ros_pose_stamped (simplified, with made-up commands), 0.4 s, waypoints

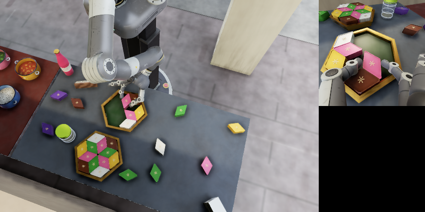R 277 221 847, 78 -8 -62, -10 -99 0, 49, tips 0 -37 176, 30 120 162, 0 35 178, -30 120 162. Camera 628 681 2034, -33 -23 -92, -60 80 2
pose: {position: {x: 0.2765, y: 0.2206, z: 0.8475}, orientation: {x: 0.898, y: -0.046, z: 0.438, w: 0.021}}
gripper: {position: 0.0491}
thumb: {thumb_x: 0.0000, thumb_y: -0.0372, thumb_z: 0.1761}
index: {index_x: 0.0303, index_y: 0.1195, index_z: 0.1616}
middle: {middle_x: 0.0000, middle_y: 0.0352, middle_z: 0.1783}
ring: {ring_x: -0.0303, ring_y: 0.1196, ring_z: 0.1616}

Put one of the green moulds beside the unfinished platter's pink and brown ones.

pose: {position: {x: 0.2765, y: 0.2208, z: 0.8484}, orientation: {x: 0.898, y: -0.046, z: 0.438, w: 0.021}}
gripper: {position: 0.0551}
thumb: {thumb_x: 0.0000, thumb_y: -0.0393, thumb_z: 0.1761}
index: {index_x: 0.0303, index_y: 0.1236, index_z: 0.1575}
middle: {middle_x: 0.0000, middle_y: 0.0385, middle_z: 0.1783}
ring: {ring_x: -0.0303, ring_y: 0.1237, ring_z: 0.1574}
